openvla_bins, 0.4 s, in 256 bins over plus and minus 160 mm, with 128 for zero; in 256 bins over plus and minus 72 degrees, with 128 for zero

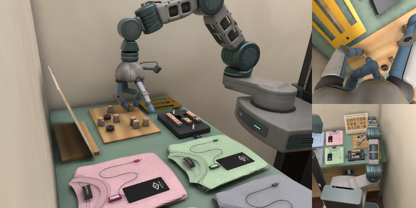R -93 -2 836, -2 93 38, -78 22 -59, 22, tips 0 -20 158, 126 0 136, 0 20 157, 23 0 98. Base. Camera 353, 2 -93 -37

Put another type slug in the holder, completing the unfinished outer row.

128 128 128 128 128 128 22 128 133 128 128 128 128 128 125 128 128 128 128 128 128 128
